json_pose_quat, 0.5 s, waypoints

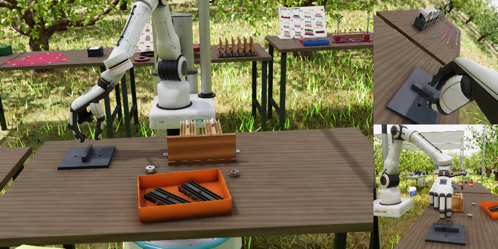R 530 -292 91, 0 1 -100, 2 -100 -1, 32, tips 21 40 177, 34 93 178, 9 93 178, -14 57 94, -30 55 85. Base. Camera 2033 118 667, -94 -3 -34, -2 100 -5
{"arm": {"position": [0.530, -0.292, 0.091], "rotation": [0.007, -1.000, -0.010, 0.002], "gripper": 0.032, "thumb": [0.021, 0.040, 0.177], "index": [0.034, 0.093, 0.178], "middle": [0.009, 0.093, 0.178], "ring": [-0.014, 0.057, 0.094], "little": [-0.030, 0.055, 0.085]}, "base": [0.000, 0.000, 0.000]}

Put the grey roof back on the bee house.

{"arm": {"position": [0.531, -0.306, 0.078], "rotation": [-0.002, -1.000, -0.006, -0.004], "ring": [-0.014, 0.058, 0.094]}}
